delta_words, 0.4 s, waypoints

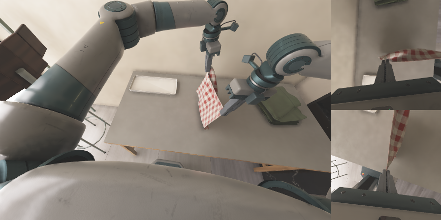R 251 406 240, -14 99 0, 99 14 3, 2. L 236 407 524, 22 98 2, 8 0 -100, 2. Base. Head 8 58. Camera 696, 0 85 53, 100 0 0

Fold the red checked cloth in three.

R left 50 down 32 near 3 tipright 5 close 1 L left 48 down 31 near 1 tipleft 3 close 2 B500500500
